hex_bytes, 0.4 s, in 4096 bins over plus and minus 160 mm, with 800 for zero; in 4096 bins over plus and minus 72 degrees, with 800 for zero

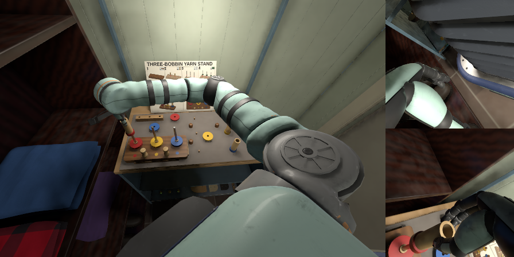R -261 398 356, 0 100 0, -58 0 82, 21, tips 13 22 104, 20 55 105, 5 57 105. L -211 969 -208, 4 96 -28, 13 -28 -95, 81, tips 13 10 103, 18 -89 104, 3 -90 105. Base. Head -36 48. Camera 1436, 3 77 63, 100 -4 0

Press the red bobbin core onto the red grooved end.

800806A6F800800800EA8800800800800800800800800800800800800800800800000800800800800800800800800800800800800800800
